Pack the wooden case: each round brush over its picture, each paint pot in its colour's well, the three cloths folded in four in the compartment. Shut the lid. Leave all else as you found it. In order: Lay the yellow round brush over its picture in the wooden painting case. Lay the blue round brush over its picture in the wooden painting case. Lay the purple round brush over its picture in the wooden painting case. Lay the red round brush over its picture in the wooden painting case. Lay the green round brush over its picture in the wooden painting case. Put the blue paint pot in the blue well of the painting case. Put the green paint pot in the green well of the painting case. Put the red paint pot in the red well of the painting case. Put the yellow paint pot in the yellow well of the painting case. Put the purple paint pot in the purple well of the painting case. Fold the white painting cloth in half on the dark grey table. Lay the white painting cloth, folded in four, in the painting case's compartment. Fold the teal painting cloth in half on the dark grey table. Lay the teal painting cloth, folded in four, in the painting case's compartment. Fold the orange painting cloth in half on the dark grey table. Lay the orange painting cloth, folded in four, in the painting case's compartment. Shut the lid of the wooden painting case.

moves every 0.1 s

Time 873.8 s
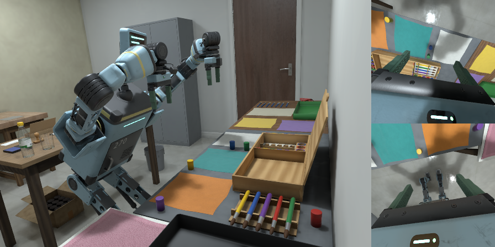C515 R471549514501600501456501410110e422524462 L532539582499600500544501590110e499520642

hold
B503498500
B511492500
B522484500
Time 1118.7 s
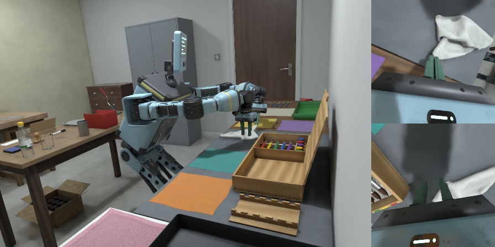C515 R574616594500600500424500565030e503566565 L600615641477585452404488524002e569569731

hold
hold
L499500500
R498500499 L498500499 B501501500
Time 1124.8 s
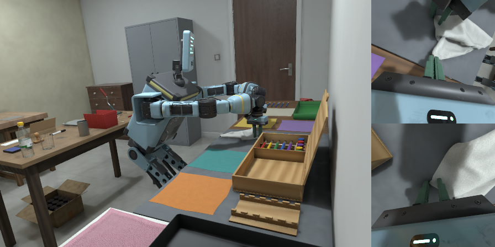C515 R594626610500600500423500564020e522571583 L600615641477585453404488524002e581568738

R500503500500500500497
R500503500500500500497
R500503499500500500497
R500503499500500500497
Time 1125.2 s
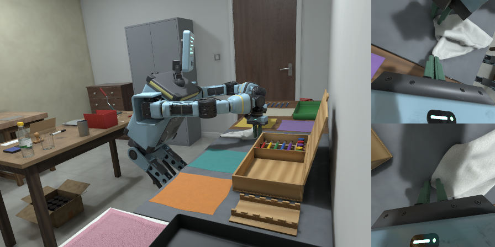C515 R594626610500600500423500564014e522571583 L600615641477585453404488524002e581568738

R501503499500500500497
R501503499499500500497
R500503500499500500497
R500503500500500500497
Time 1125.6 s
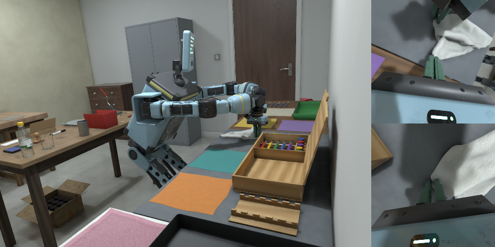C515 R594626610500600500423500564008e522571583 L600615641477585453404488524002e581568738

hold
R500503499500500500497
hold
R500503499500500500497
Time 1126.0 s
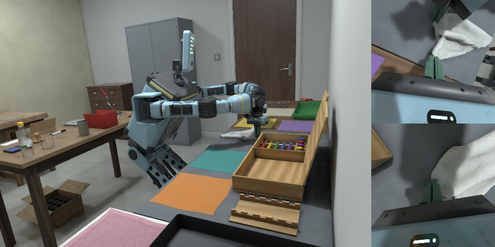C515 R594626610500600500423500564002e522571583 L600615641477585453404487524002e581568738

hold
hold
R500503499500500500507
hold
hold
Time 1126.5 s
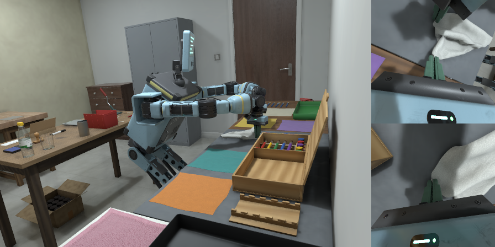C515 R594626610501600500423500564002e522571583 L600615641477585453404488524002e581568738

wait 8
R500503499499500500490
hold
hold
hold
hold
R499502499 L500499500
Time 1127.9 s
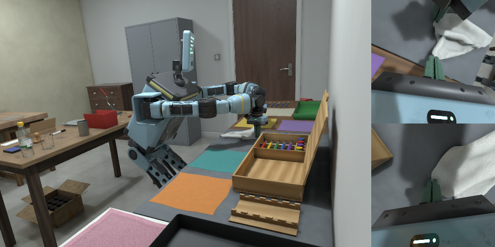C515 R594626610501600500423501564002e522571583 L600615641477585453404488524002e581568738

R499501499 L500498500
R498498497 L499496499501500499500
R497494497500500499500 L499494499502500498500
R495490496 L498492499502499498500
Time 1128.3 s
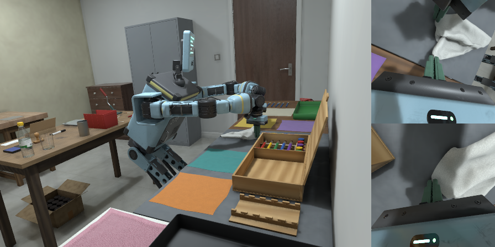C515 R593625609501600500423501564002e521570581 L600613641479586454403489523002e581567737

R494487495499500499500 L498490499502499497500
R494484494499500499500 L498488498502500497500
R493483494499500498500 L497486498503500497500
R492481493 L497484498503499496500
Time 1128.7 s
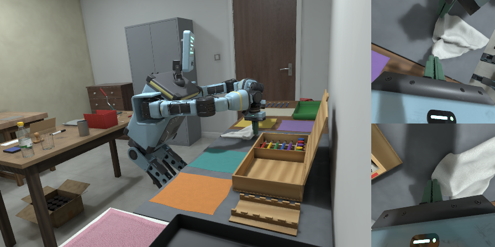C515 R591619606503600498423504564002e519566575 L599608640483588456403492522002e581563736

R491479492499501498500 L497483498504499495500
R491479492499501498500 L496483498504500496500
R491480492499500498500 L495484498503500496500
R491480492 L495484498502499496500
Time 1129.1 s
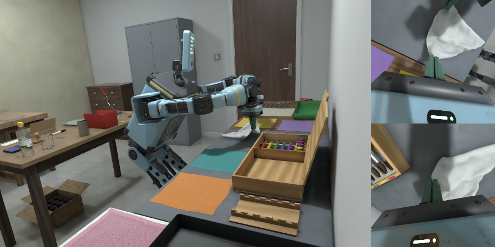C515 R587610603506600497424507565002e515561569 L597602640488591461402497522002e580558735

R490480493499500498500 L495483498503499497500
R490479494499500498500 L494483499504500496500
R490480494499500498500 L494483499504499495500
R490480494499500498500 L494484499504499495500e497483495
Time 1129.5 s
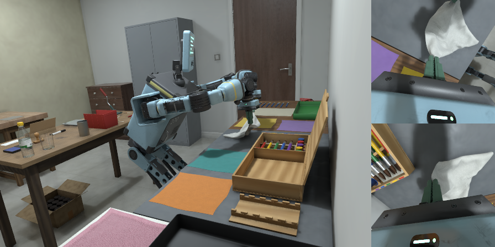C515 R582600600510599495424510564002e511557564 L594593639496594465402503520002e580552733

R489480494498500497500 L494485499504499495500
R488480495498500497500 L493484499504499494500
R488480496499500497500 L493484500504499494500
R488480496499500497500 L493484500503499495500
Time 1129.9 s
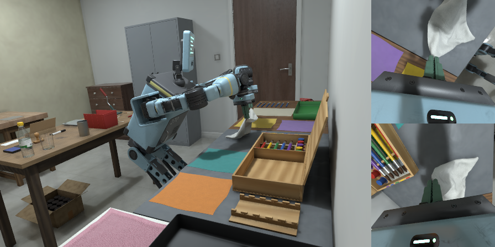C515 R577591598514599493425515564002e507552559 L591586639505596471402511519002e578545731

R488480496499500497500 L493485499503499496500
R488480496499500497500 L493484499504499495500
R488480496499500498500 L492484500504499495500
R488481496498500498500 L492484500503500495500
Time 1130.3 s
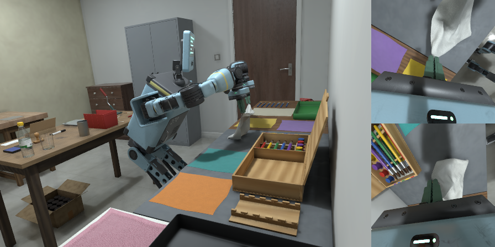C515 R571582597518598491425520564002e502548555 L588579639512596476403517518002e577540728

R489480496498500497500 L493484500503500495500
R489480496499500497500 L493484500504499496500
R488480496499500497500 L492484499504499496500
R488481495498500497500 L492484499503499495500
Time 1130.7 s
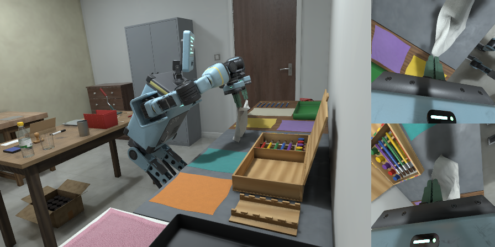C515 R566574595523597489426525563002e498544553 L585572639519596481404523519002e574534725

R488480496498500497500 L493484500503499495500e497493492
R489482497499500498500 L494485500503499496500e498495491
R491485496499500498500 L495488500503499496500
R494490497 L496491499
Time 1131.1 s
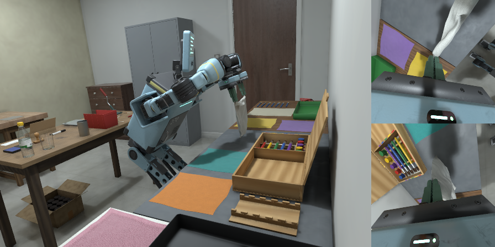C515 R561566594527595487427529562002e494540551 L582566639526595485406529518002e573531722

R496494499 L497495500501500498500
R499497500 L499498500501500499500
R500499500
hold
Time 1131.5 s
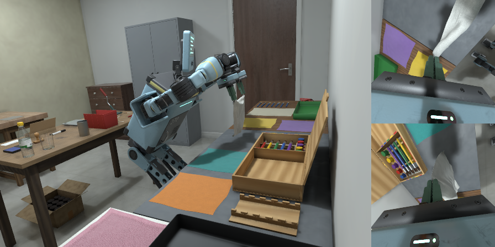C515 R560564593527595487427529562002e493539551 L581565639528595487407530519002e572530721

hold
hold
hold
hold
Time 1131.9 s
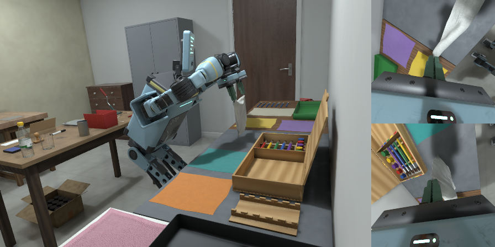C515 R560564593527595487427529562002e493539551 L581565639528595487407530519002e572530721

R500500500500500499500
hold
hold
hold
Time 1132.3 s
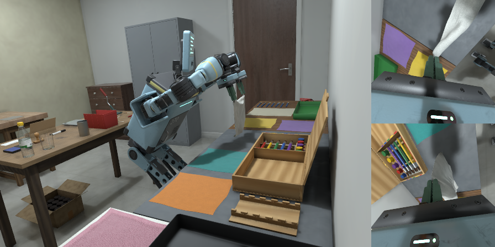C515 R560564593528595487428530562002e493539550 L581565639528595487407530519002e572530721

hold
hold
hold
hold
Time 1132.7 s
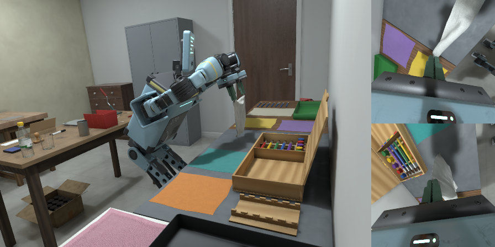C515 R560564593528595487428530562002e493539550 L581565639528595487407530519002e572530721

hold
hold
hold
hold
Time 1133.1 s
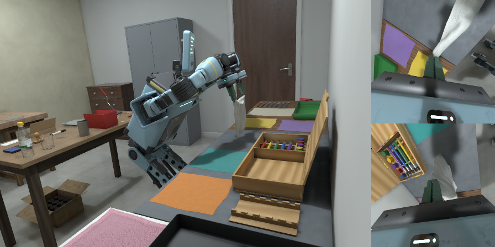C515 R560564593528595487428530562002e493539550 L581565639528595487407530519002e572530721

hold
hold
hold
hold
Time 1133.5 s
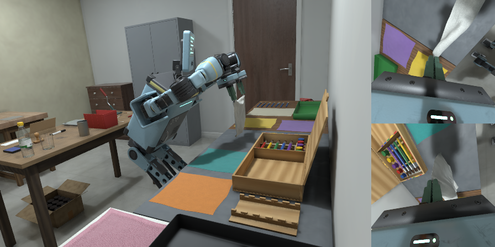C515 R560564593528595487428530562002e493539550 L581565639528595487407530519002e572530721

hold
hold
hold
hold
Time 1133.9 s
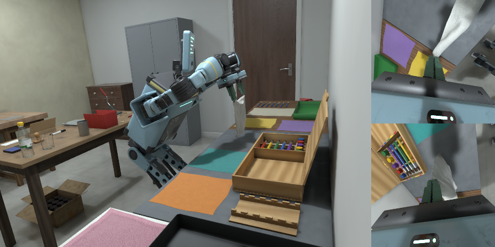C515 R560564593528595487428530562002e493539550 L581565639528595487407530519002e572530721

R500500499 L501500501
R499500499
R499500498 L501500502
R499500497 L501500503
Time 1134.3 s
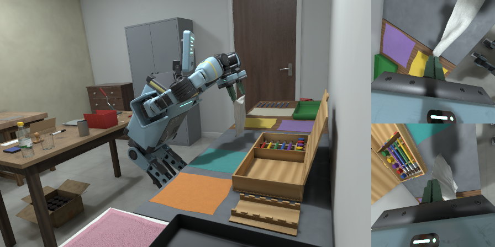C515 R560564593528595487428530562002e493539550 L581565639528595487407530519002e572530722

R499500497 L501500503
R499500498 L501500503
R498500498 L501500503
R498500497 L501500503
